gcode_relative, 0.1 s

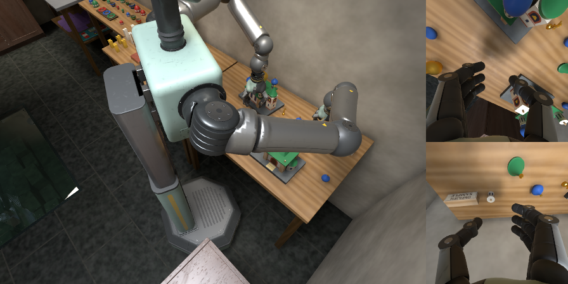R 685 -82 959, 35 17 -92, -41 91 1, 54, tips 0 -37 145, 23 35 147, 0 35 147, -23 34 147. L 423 159 973, 0 0 -100, 79 -61 0, 43, tips 0 31 145, 23 -30 147, 0 -30 146, -23 -30 146. Base. Camera -33 -574 1865, 16 54 -82, 93 -36 -5

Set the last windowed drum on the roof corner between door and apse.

T1 G91 G1 X13.3 Y0.5 Z-16.9 A0.2 B-1.3 C-7.2 S54.4
T2 G91 G1 X0.0 Y0.0 Z0.0 A0.0 B0.0 C0.0 S43.7
